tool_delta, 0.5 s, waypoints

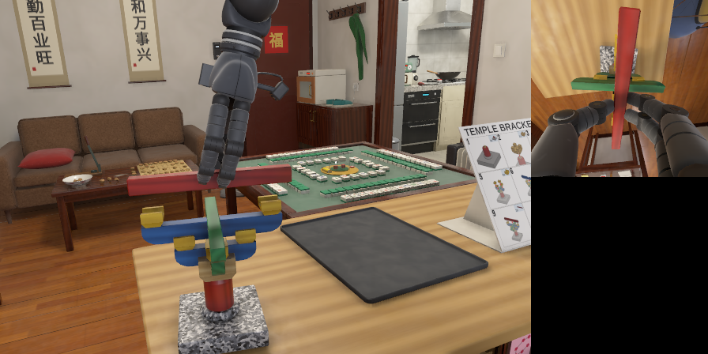R -86 155 594, -27 96 -11, 19 -6 -98, 14, tips 0 -19 175, 15 18 177, -15 19 177. Base. Camera 430, -1 27 96, 100 4 0

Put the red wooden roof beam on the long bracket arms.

R499503511500500499486t500515494i500488496m500488495 B500500500
